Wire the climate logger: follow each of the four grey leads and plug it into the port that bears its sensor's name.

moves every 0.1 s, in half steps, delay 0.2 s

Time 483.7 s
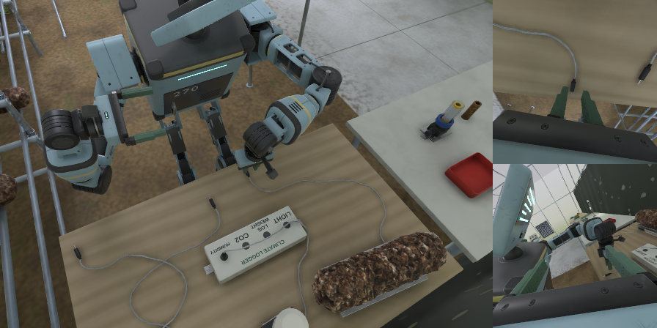C557 R450638376591509539536525410110e386707370 L509712384490597524407499464034e565662429

L495520517528496510500
L495516511525496508500
L497512507517496507500
L498508504509498504500
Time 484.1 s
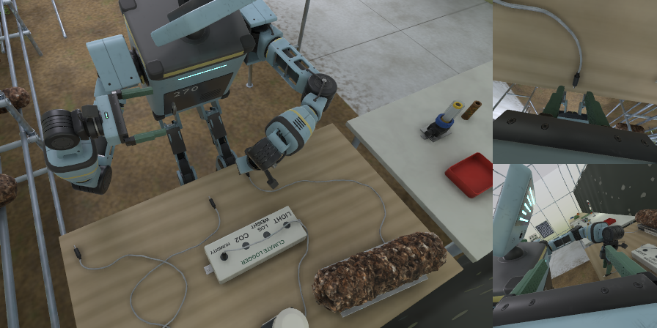C557 R450638376591509539536525410110e386707370 L507716389481588544408500460040e562669427

L500504500
L500502500502500501500
hold
hold
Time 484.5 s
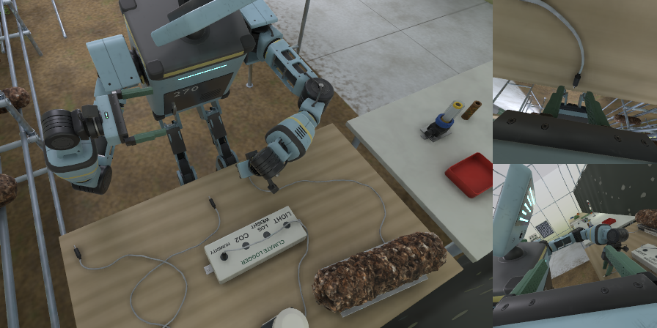C557 R450638376591509539536525410110e386707370 L507718389478584549409500459040e561670427

L500508500
L500516500
L500524500e498504499
L500528500
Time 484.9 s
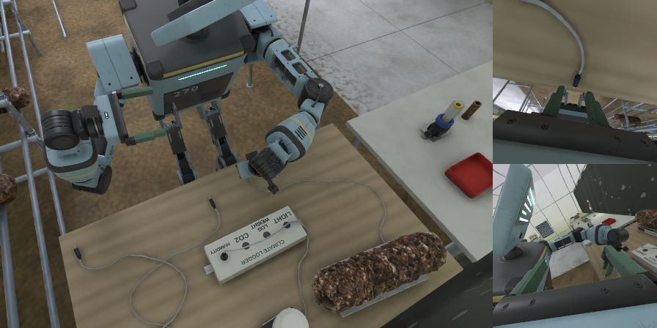C557 R450638376591509539536525410110e386707370 L507718389478584550409500459040e561671427

L501522498
L500516500501498498500
hold
L500502500
